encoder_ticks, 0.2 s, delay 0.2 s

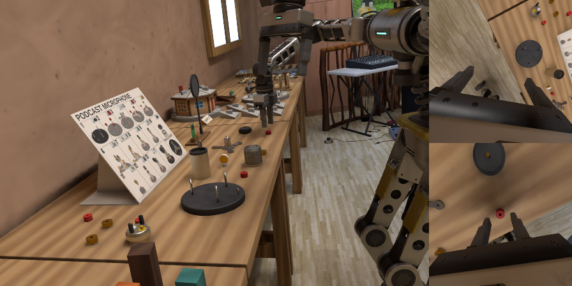R joints 97 59 -118 97 -89 67 -111, 443 -327 868, 0 0 -100, -53 -85 0, 43. L joints 132 59 -111 103 -81 98 -101, 444 323 1148, 22 17 -96, 62 -79 0, 110. Torso joints 422. Base. Camera 541 1204 1256, 8 -96 -28, -99 -4 -13
3151,2725,703,3151,1034,2814,781,43,3555,2715,788,3222,1122,3163,894,110,422,0,0,2048

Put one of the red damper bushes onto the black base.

3105,2705,697,3125,1017,2771,783,43,3555,2715,788,3222,1122,3163,893,110,422,0,0,2048
